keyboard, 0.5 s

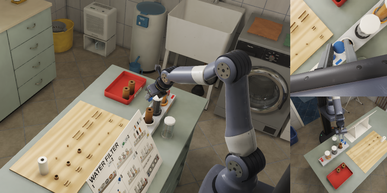R 127 982 1193, -30 87 38, 79 0 61, 26. Base. Camera 1198, 7 64 77, 99 -10 0

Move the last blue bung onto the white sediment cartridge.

> a86 r32 s64 k1 q8 l1 x26
